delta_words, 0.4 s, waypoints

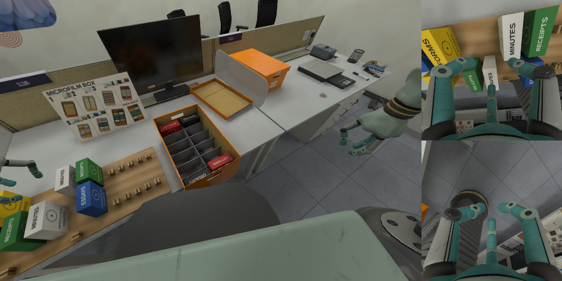R 489 396 283, -1 100 -2, 64 -1 -76, 28, tips 0 -22 147, 19 11 147, -19 11 147. L -604 441 163, 1 100 0, 61 0 79, 66, tips 0 41 146, 36 -21 146, -35 -21 146. Base. Head -10 52. Camera 627, 0 79 61, 100 0 0

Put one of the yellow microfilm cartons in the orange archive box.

R right 1 ccw 1t500501500i500500500m500500500 L left 120 down 10 near 40 cw 14 tipleft 1 close 1t500500500i500500500m500500500 B500499500
